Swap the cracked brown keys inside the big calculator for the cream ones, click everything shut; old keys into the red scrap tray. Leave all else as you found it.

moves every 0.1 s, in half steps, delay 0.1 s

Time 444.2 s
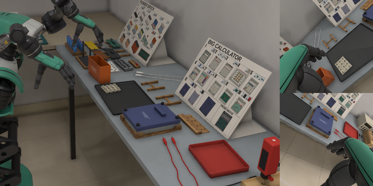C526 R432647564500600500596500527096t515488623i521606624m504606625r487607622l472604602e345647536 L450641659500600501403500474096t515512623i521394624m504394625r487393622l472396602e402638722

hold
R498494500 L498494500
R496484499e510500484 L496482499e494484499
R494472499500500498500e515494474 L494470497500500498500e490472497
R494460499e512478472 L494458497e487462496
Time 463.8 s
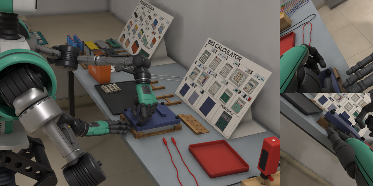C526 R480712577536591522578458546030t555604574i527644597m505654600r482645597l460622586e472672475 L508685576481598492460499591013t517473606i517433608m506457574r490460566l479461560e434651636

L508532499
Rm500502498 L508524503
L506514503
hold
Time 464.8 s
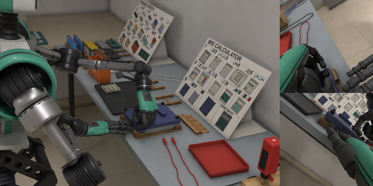C526 R480712577536591522578458546030t555604574i527644597m504654601r482645597l461621588e472672475 L509691575482598492460500592009t517471606i518436608m506457574r490460566l479461560e435653633

Rm500502498 Li501505500
Rm500502497 Lt500498500i500505500
Rm500501499 Lt500497500i500505500
Rm500502498 Lt500499500i500501500
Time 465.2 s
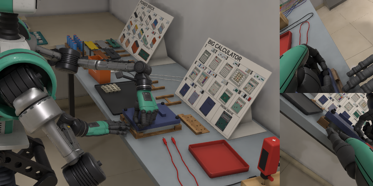C526 R480712577536591521578458546030t555604574i527644597m504654601r482645597l461621588e472672475 L509691575482598492460500592004t517468606i518441608m506457574r490460566l479461560e435653634

Rm500503496 Lt501498498i501504497m500500499r500499499l500500499
Rm500502498 Lt501494496i502508495m500500497r500500497l500500497
Lt501491495i502510494
Rm500501499 Lm500500497r500500497l501500497
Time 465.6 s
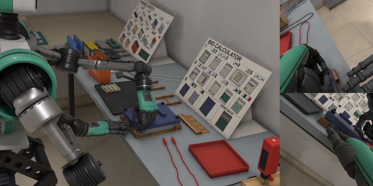C526 R480712577535591521579459546030t555604574i527644597m504655601r482645597l461621588e472672475 L509691574482598492460500592002t518466606i519442608m506457573r490460565l479461558e435653633

Rm500501498 L506504503t500494498i501508496m500500497r500500497l501499498
L506502503t500497499i501506498m500500497l501499498
Rm500500499 L506500503i501506497m500500497r500500497l500500498
Rm500502497 L507498505m500500497l500500498
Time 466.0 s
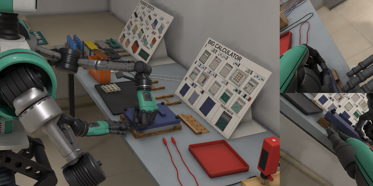C526 R480712577536591522578458546029t555604574i527644597m504653602r482645597l461621587e472672475 L509690574482598492460500592002t517466606i518442609m507457569r491460561l479460555e435653633

L507498505m500500497r499500497l500500498
Lt500496498i501506496m500500497r499499498l500499498
Rm500502496 Lt501495498i502507496
Rm500502495 Lt501494497i502508495m500499498r500499499l500499499
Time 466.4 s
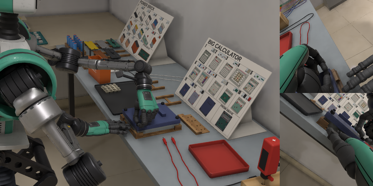C526 R480712577536591522578458546029t555604574i527644597m505653603r482645597l461621587e472672475 L509690574482598492460500592002t517466606i518442609m507456565r490460558l479460553e435652634

L506502503t501493496i502509494r500499499l500499499
Rm500503494 Lt500491495i501511493m500499499r500499499
Rm500503493 L506500503r500498499
Rm500502497
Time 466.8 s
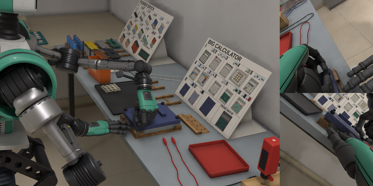C526 R480712577536591522578458546029t555604574i527644597m504653600r482645597l461621587e472672475 L509690574481598492460500592002t517466606i518442608m507455563r490459557l478458551e435652633

hold
Rm500503500
L507500505
Rm500503500 Lt501492496i502509495
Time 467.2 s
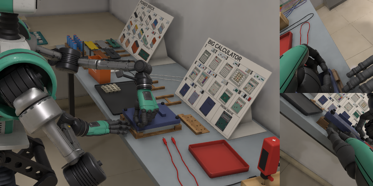C526 R480712577536591522578458546029t555604574i527644597m504653599r482645597l461622587e472672475 L509689574482598492460500592003t517466607i518442608m507455563r490457556l478458551e435652633

Rm500506494 Lt500495498i501506497
Rm500504496 Lt500498499i500502499
Rm500502497l499503497 Lt500501500i500499500
Rm500502498 Lt500502500
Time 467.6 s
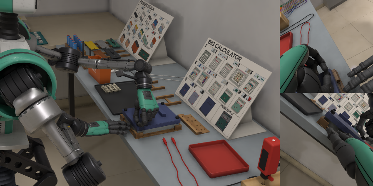C526 R480712577536591522578458546030t555604574i527644597m504654600r482645597l461622587e472672475 L509689575482598492460500592003t517467607i518442608m507455563r490457556l478458551e435652634

Lt500503500i500498500
Rm500503497 Lt500504500i499494500m500501502r500501502l500501501
Rm500502499l500499501 Lt500505501i499492500m500501506r500501504l501502503
Rm500501500 L506504503t500503500m500502507r500501503l501502505
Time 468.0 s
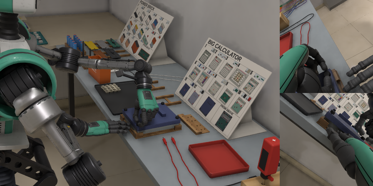C526 R480712577536591522578458546030t555604574i527644597m504654601r482645597l460624584e472672475 L509689575482598492460500592007t517470607i518440608m507456563r490458557l478459551e435652634

Lm500501507r500501506l500500504
Rm500499501 Lm500500505l500501502
Rm500498502 L506502503m500499504r500501505l500500502
L515490508500498500500r500500502
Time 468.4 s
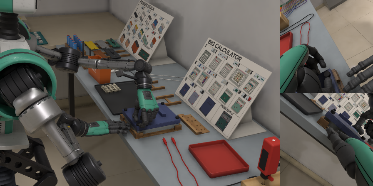C526 R480712577536591522578458546030t555604574i527644597m504654602r482645597l460623585e472672475 L509689575482598492460500592012t517473607i517433608m507457572r490459563l478460556e435652634

Rm500500499 L530478514502496498500i500500499r500500502l500500502
Rm500501498 L552476523505494491500
L573484532510492484500e523466491
L590492540513490478500l501500501
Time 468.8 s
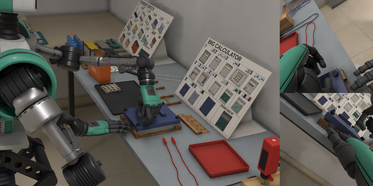C526 R480712577536591522578458546029t555604574i527644597m504653602r482645597l460623585e472672475 L514685577485599493458500591013t517473607i517433608m507456574r490460566l478461558e437649633

Rm500500499 L599498543513488474500
Rm500501500 L601502544515486474500
Rm500500501 L599504545515486474500
L584504537511490478500
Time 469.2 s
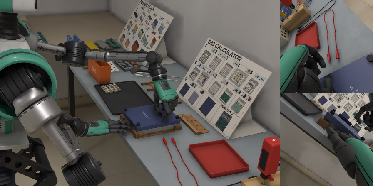C526 R480712577536591522578458546029t555604574i527644597m504653601r482645597l460623585e472672475 L533683585502600502450499587013t517473607i517433607m507456574r490460566l479461559e443642628

Rm500502498 L565506529510492482500
Rm500501498 L539506517
Rm500502497
Rm500501499
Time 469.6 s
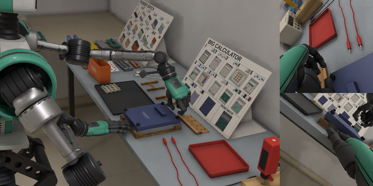C526 R480712577536591522578458546030t555604574i527644597m504654602r482645597l460623585e472672475 L546682591514599510445500584013t517473607i517433607m507456574r490460566l479461559e447639622

Rm500501499
hold
Rm500497502
Rm500501497
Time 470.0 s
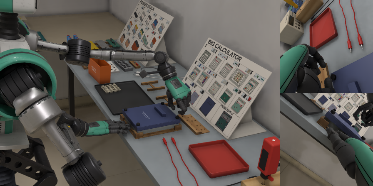C526 R480712577536591522578458546029t555604574i527644597m504653603r482645597l460623585e472672475 L546682591514598510445500584013t517473607i517433607m507456574r490460566l479461559e447639622

L508508503
Rm500502495
Rm500502495
Rm500498500
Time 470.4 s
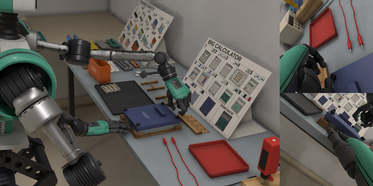C526 R480712577536591522578458546030t555604574i527644597m504654602r482645597l460623585e472672475 L546683591514598510445500584013t517473607i517433607m507456574r490460566l479461559e447639622

Rm500502496
Rm500502499 L507514505
Rm500506494 L509526509500498500500
Rm500502500 L514534510
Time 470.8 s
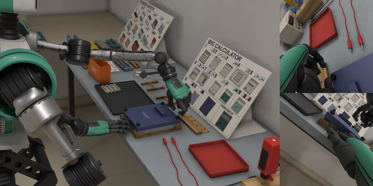C526 R480712577536591522578458546029t555604574i527644597m504653600r482645597l460623585e472672475 L547683591515598510445500584013t517473607i517433607m507456574r490460566l479461559e447639622

L514538510
L513536508500498502500
Rm500502498 L511530507
Rm500502498 L509520505
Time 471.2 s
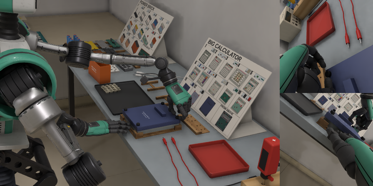C526 R480712577536591522578458546029t555604574i527644597m504653601r482645597l460623585e472672475 L548689592514598510444500583013t517473607i517433607m507456574r490460566l479461559e448640619

L506512503498500500500
hold
hold
Rm500501499 L506506503
